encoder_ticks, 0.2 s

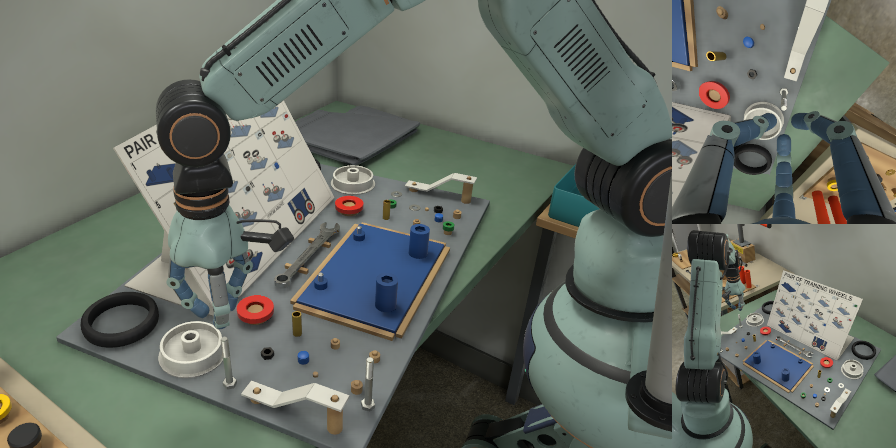R joints -36 27 91 -7 55 -35, 416 314 147, 0 0 -100, 26 97 0, 21, tips 0 -18 147, 16 9 146, -16 9 146. Torso joints 240. Base. Camera 35 789 644, 35 -77 -53, -91 -42 0
1633,2358,3080,1971,2670,1650,21,0,-18,147,16,9,146,-16,9,146,240,0,0,2048

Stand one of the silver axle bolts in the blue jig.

1633,2360,3085,1970,2663,1650,21,0,-19,147,16,10,147,-16,10,147,240,0,0,2048
